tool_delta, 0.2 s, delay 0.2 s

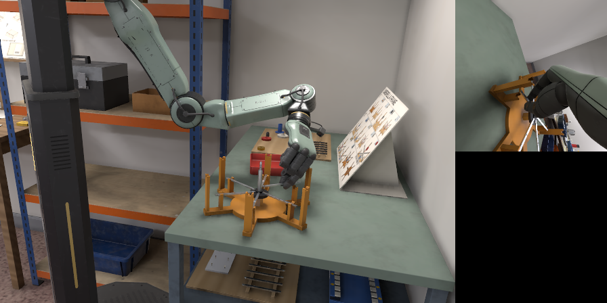R 167 394 930, -45 87 -21, 21 -13 -97, 0, tips 20 47 148, 22 67 150, 8 54 75, -13 51 67. Base. Camera 470, 1 32 95, 100 -3 0

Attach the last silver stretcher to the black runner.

R504497503501500501500t502512496i502490496m500500500r500500500 B500500500
